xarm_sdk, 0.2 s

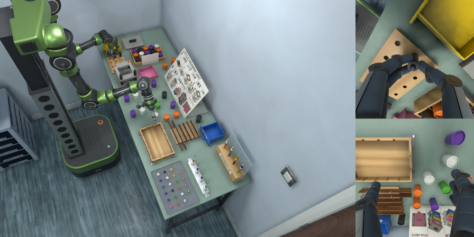R 459 -384 179, 0 0 -100, -9 100 0, 126, tips 0 -75 146, 12 74 147, -12 74 147. L 425 331 54, 0 0 -100, 82 57 0, 9, tips 0 13 144, 12 -12 146, -12 -13 146. Base. Camera 140 -1304 1669, 27 46 -84, 91 -40 7
right.set_servo_cartesian([458.5, -384.1, 178.6, 179.8, -0.1, -175.0])
right.set_gripper_position(850)
right.move_thumb(0.0, -74.9, 145.6)
right.move_index(11.5, 73.7, 146.7)
right.move_middle(-11.5, 73.7, 146.7)
left.set_servo_cartesian([425.1, 331.5, 53.9, 179.9, 0.0, 124.8])
left.set_gripper_position(58)
left.move_thumb(0.0, 13.1, 143.9)
left.move_index(11.5, -12.4, 146.0)
left.move_middle(-11.5, -12.8, 146.1)
base.move(0.0, 0.0, 0.0)

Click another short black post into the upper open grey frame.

right.set_servo_cartesian([458.4, -384.2, 178.7, 179.7, 0.0, -175.0])
right.move_index(11.5, 73.6, 146.8)
right.move_middle(-11.5, 73.6, 146.8)
left.set_servo_cartesian([424.5, 325.3, 86.4, 179.8, 0.0, 124.8])
left.set_gripper_position(0)
left.move_thumb(0.0, -5.4, 135.7)
left.move_index(11.5, 2.6, 140.0)
left.move_middle(-11.5, 1.6, 139.7)
